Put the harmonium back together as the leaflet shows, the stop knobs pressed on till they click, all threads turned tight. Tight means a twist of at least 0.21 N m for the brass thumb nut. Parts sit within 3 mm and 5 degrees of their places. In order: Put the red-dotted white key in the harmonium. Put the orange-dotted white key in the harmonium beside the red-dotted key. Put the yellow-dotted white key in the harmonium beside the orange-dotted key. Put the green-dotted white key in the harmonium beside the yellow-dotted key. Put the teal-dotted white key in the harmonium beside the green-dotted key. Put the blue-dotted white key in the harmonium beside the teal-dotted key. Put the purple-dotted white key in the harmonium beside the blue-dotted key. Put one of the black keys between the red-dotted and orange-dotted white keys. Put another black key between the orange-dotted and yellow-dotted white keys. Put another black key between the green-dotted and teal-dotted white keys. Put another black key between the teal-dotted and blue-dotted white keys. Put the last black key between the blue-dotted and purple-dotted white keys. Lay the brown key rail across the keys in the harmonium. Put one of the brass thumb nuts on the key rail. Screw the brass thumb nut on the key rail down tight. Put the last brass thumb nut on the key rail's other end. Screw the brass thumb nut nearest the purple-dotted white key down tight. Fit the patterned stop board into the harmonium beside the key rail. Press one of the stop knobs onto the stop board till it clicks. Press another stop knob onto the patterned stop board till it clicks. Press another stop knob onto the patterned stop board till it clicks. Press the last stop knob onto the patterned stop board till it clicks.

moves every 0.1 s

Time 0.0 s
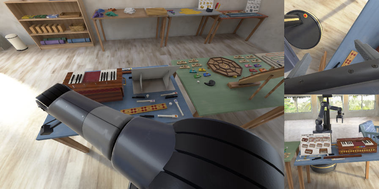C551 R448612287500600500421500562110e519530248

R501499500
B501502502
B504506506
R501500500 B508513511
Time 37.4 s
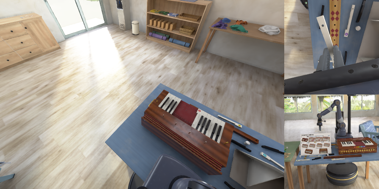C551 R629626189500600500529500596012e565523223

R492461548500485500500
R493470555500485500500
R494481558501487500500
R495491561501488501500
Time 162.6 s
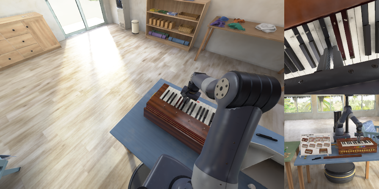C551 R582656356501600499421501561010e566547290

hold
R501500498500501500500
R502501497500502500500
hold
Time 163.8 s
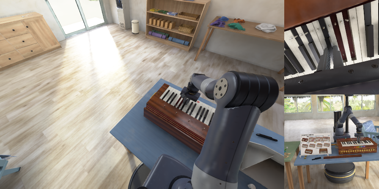C551 R582658355501600499421502562010e566547291

R500503499
hold
hold
R500501499500500500510
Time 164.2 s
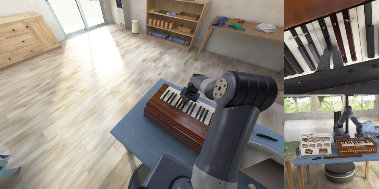C551 R582659356501600499421502562010e566548291

R500501499500500500506
hold
R500501499
R500498499
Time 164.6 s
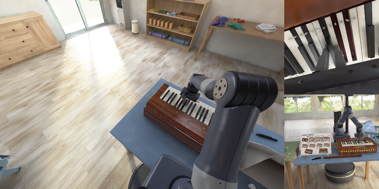C551 R582659355501600499421502562016e566548291

R500490499
R501480498
R503473496500498500500
R507475494500495500500
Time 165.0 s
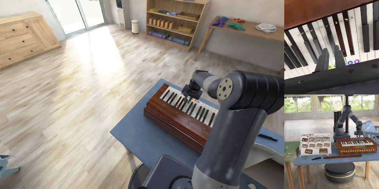C551 R583650355501600499420502560016e566545288

R513482489500492500500
R519490484500491500500
R522494483500491500500
R523497482500491500500
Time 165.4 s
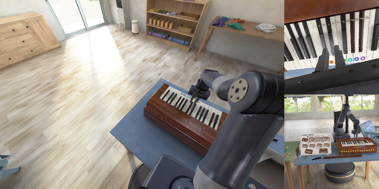C551 R591646349501600499413502549016e568541282

R523498482500491500500
R523499482500491500500
R523499483500492500500
R522499482500492500500
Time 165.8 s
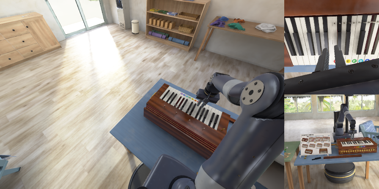C551 R601646342501600499407501537016e572539278

R522499482499492500500
R521499483499492500500
R521500484500492500500
R521501484500492500500
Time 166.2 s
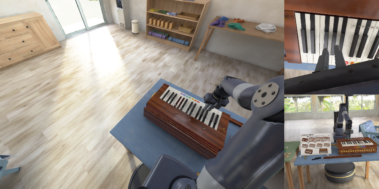C551 R610646335501600499403501525016e576538275

R522501483500492500500
R521502484500492500500
R517504487500492500500
R513505489500493500500
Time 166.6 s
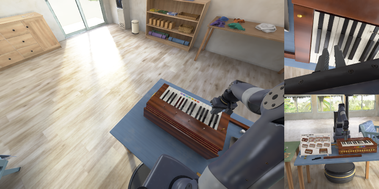C551 R618648329501600499401501513016e580538273

R506503494
hold
hold
R500499499
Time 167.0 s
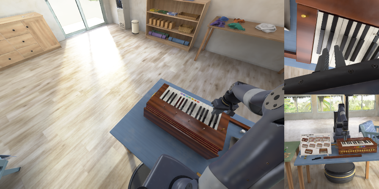C551 R619648328501600499401501512016e581538273

B501498501
B506491508
B514479519
B522467530
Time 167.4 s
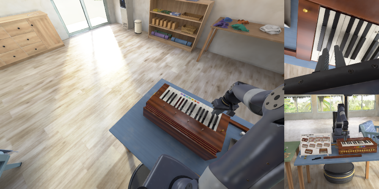C551 R620648328501600499401501512016e580538272

B528459537
B531455542
B531456542
B528459538
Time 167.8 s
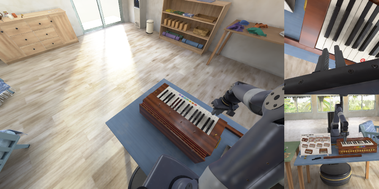C551 R619648328501600499401501512016e579538272

B522467530
B514479520
B506491508
hold
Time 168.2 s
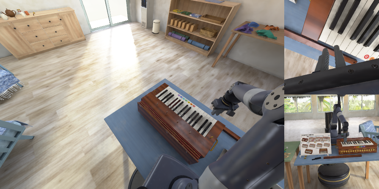C551 R619648328501600499401501512016e580538272

hold
hold
hold
hold
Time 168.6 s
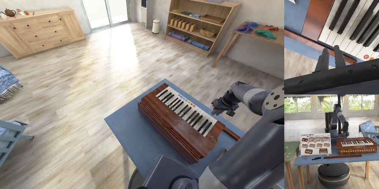C551 R619648328501600499401501512016e581538272

R500498499500500500512
R501491498500499500500
R504484496500497500500
R511486491500495500500
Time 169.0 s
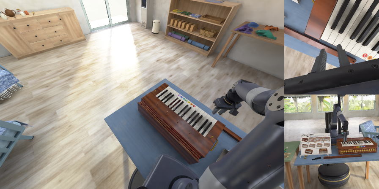C551 R621644327501600499400501509028e580537271

R517493486500494500500
R521497484500493500500
R522498484500493500500
R522498484500493500500
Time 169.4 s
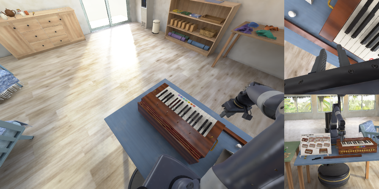C551 R630643321501600499400501499028e583537268

R521499483500493500500
R521499483500494500500
R522499483500494500500
R525500481500492500500
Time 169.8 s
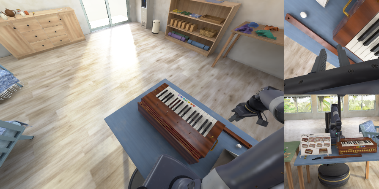C551 R639643314500600499401500489028e587537265

R529500477500490500500
R538499471500488500500
R546499465500486500500
R550500463500485500500
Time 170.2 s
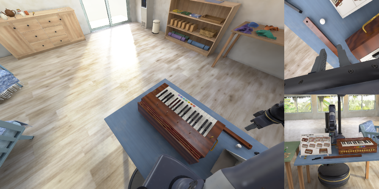C551 R657643301500600500405500470028e595540261

R550501462500484500500
R550506462500482499500
R548513464500481499500
R544524467500480500500
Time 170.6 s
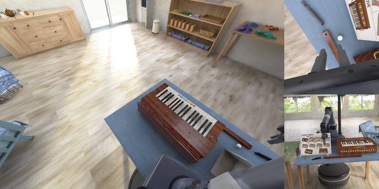C551 R679647285500600500417500445028e608547256

R540533470500479500500
R532540476500480499500
R526544481500481499500
R520539486500483499500
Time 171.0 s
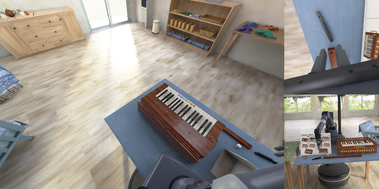C551 R692665275499600500436499423028e622561253

R515531489500487499500
R510523493500491499500
R506517495500494500500
R503509497
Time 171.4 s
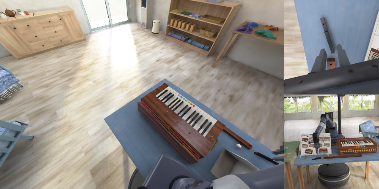C551 R696674272499600500446499416028e628569252

hold
hold
hold
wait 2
R498499501
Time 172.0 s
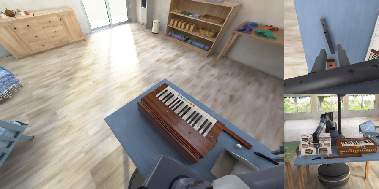C551 R696675272500600500446500416028e628570252

hold
R498499501
hold
hold
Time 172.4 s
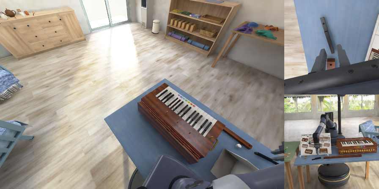C551 R696675273500600500446500416028e628570252

R501508500
R503517501500501499500
R504523501
R504525501
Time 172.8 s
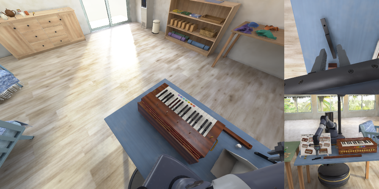C551 R697682273500600500446500416028e630574253

R502522501
R500517500
R499508500
hold
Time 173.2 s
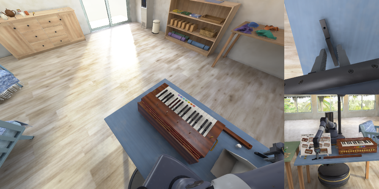C551 R698689274500600500446500416028e632579254

hold
hold
R500499499501500500472
hold
hold
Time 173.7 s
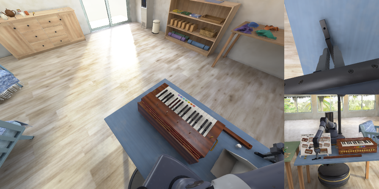C551 R698689273500600501446501416010e632579253

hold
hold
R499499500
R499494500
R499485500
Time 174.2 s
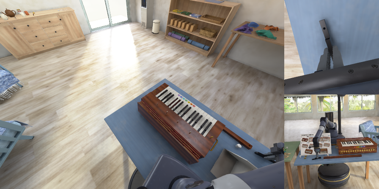C551 R698687273500600501446501416009e632579253

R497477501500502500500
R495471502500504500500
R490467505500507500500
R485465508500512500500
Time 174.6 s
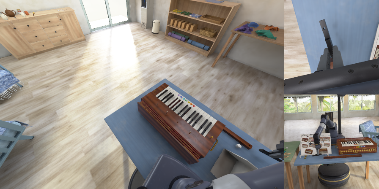C551 R695675275501600501439501421009e628571253

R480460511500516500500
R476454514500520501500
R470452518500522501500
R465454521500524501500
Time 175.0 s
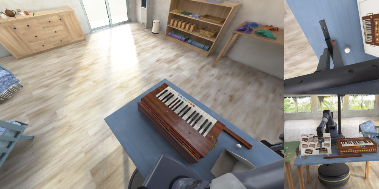C551 R684655282501600500417501444011e617556255

R459460524500524501500
R456470527500522501500
R451479531500521500500
R449489532500520500500
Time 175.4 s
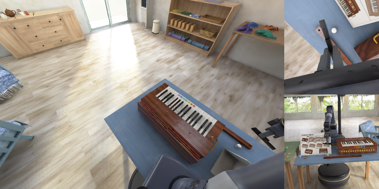C551 R664644295501600500403501474009e602543257

R448495532500518501500
R448498533501517501500
R448499533501517501500
R448500532500517501500
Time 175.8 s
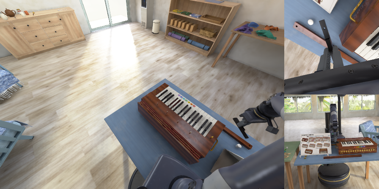C551 R642643309500600500400500500009e590537262

R448500533500517501500
R448499533501517500500
R448499533501517500500
R448499533500517501500
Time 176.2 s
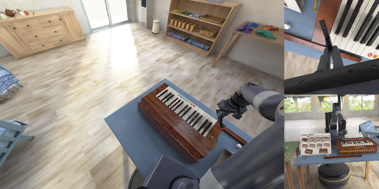C551 R619643323501600500403500525009e580535266

R448499533500518501500
R448499532501518501500
R449499532501517501500
R453499530500515501500
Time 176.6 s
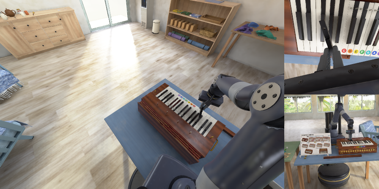C551 R597643337500600500413500549009e571535272

R460499525500513501500
R468500520501511501500
R475500516501509500500
R478499513500507500500
